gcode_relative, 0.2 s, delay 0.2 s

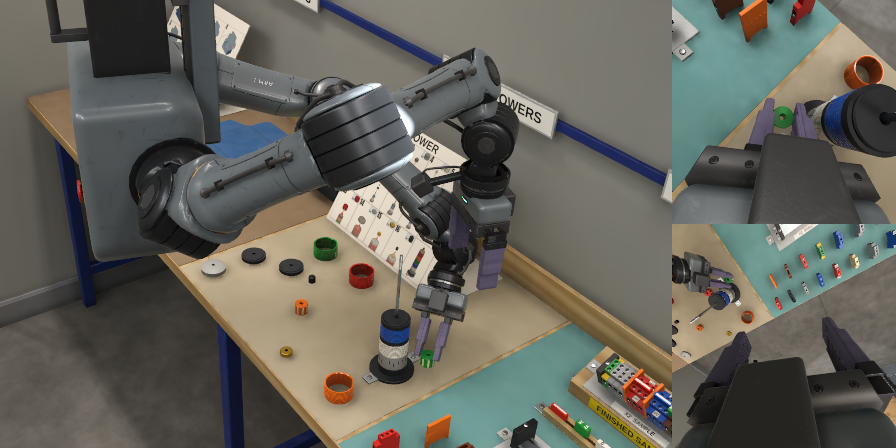R 446 -295 428, 0 0 -100, 0 -100 0, 94. L 485 -99 66, -41 -54 -73, -80 60 0, 25. Base. Camera -47 -1212 1160, 24 80 -55, 96 -27 3

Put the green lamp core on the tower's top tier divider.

T2 G91 G1 X0.4 Y0.0 Z47.1 A0.0 B-0.3 C1.9 S20.9
